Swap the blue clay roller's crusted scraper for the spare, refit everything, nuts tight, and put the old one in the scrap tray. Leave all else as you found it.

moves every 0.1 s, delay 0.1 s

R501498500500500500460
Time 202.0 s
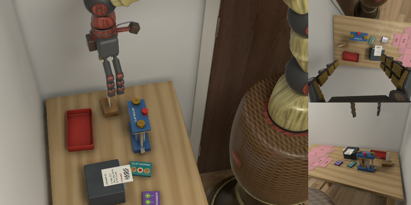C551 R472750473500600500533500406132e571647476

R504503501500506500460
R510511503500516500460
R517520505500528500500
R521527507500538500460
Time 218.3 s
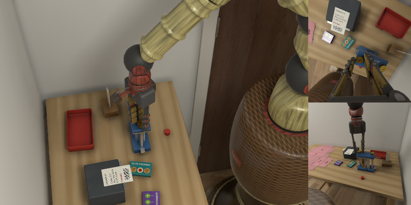C551 R493799470500600500459500591032e567655474

R501498500500510500500
R501499500500477500500
R501499501499452500500
R501498500499440500500
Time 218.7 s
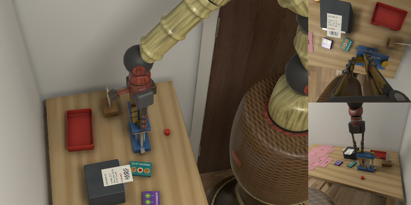C551 R493799470500600500440500580024e567655474

R501498501500438500500
R501498501500438501500
R501498501499438500500
R500498501499438500492
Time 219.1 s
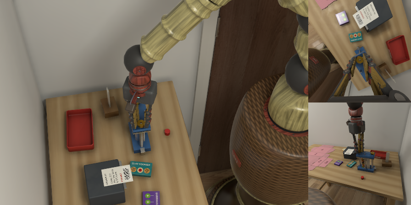C551 R493799470500600500400500504023e567655475

R500498500500438500500
R500498500500438500500
R500498500500438500500
R500498500499438500500
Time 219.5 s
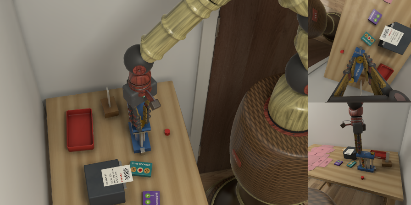C551 R493799470500600500434500425023e567655474

R500498500499438500500
R501498500499437501500
R501498499499437501500
R501498499499438500500
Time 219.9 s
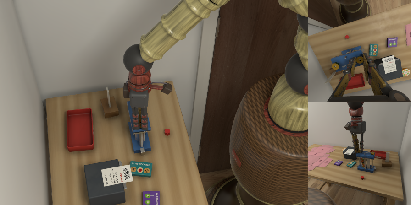C551 R493799470500600500519500402023e567655475

R501498499499438500500
R501498499499438500500
R501498499499438500500
R502498499499438500500
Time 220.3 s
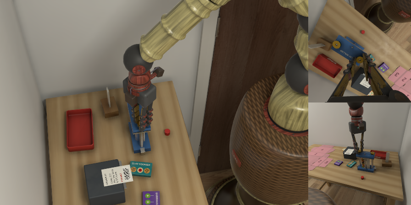C551 R493799470500600500588500453023e567655475

R502498499499438500500
R502498500499438500500
R502498500500438500500
R502498500500437500500
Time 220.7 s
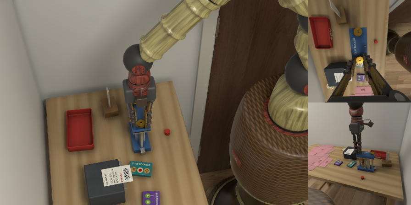C551 R493799470500600500592500539023e567655475

R502498500500437500500
R502498500500438500500
R502498500500442500500
R502498501500463500500
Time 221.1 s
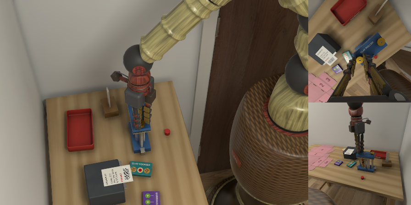C551 R493799470500600501528499596023e567655474

R502498501500485500500
hold
hold
R501498501500501500510
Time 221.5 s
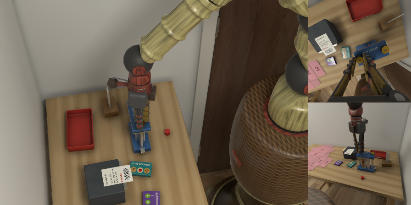C551 R493798470500600501515499599023e567655474

R501498501500504500509
R501498501500523500500
R501498501500545500500
R501498501500556500500
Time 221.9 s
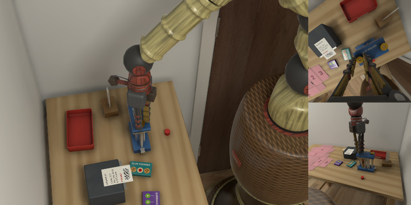C551 R493798470500600501545499589028e567655474

R501498500500558500500
R501499500500558500500
R501499500500558500500
R501499500500558500500
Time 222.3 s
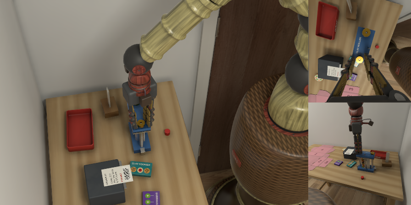C551 R493798470500600500597500526032e567655475

R501498500500558500500
R501498501500558500500
R501498501500557500500
R501499500501557500500
